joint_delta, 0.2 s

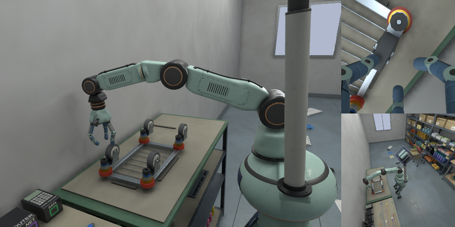R joints -10 59 39 0 79 13, 663 120 158, -4 0 -100, 100 -4 -4, 55, tips 0 -40 150, 29 17 146, -29 17 147. Torso joints 300. Base. Camera 15 852 607, 38 -86 -34, -92 -39 -4

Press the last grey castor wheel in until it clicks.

R498450548498491502501t500502498i500500500m500501500 B500500500
